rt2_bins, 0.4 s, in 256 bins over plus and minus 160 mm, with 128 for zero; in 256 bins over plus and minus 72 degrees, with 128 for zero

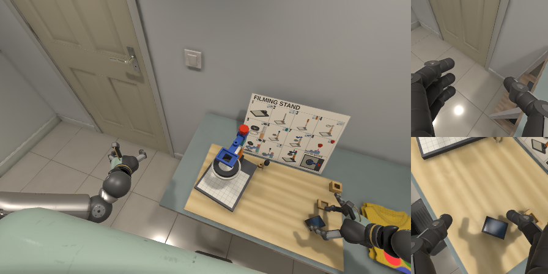R 396 -331 920, 37 49 -79, 80 -59 1, 78, tips 0 -49 145, 23 101 130, 0 46 147, -23 103 129. L 449 417 956, 72 39 -57, 48 -88 1, 69, tips 0 44 145, 23 -43 147, 0 -43 147, -23 -43 146. Base. Camera 124 18 1632, 58 15 -80, 25 -97 0

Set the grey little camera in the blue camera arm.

0 119 91 97 134 122 94 97 128 128 128 128 128 128 128 128 128 128 128 128 128 128 128 128 128 128 114 128 128 128 128 128 128 128 128 128 128 128 128 128 128 128
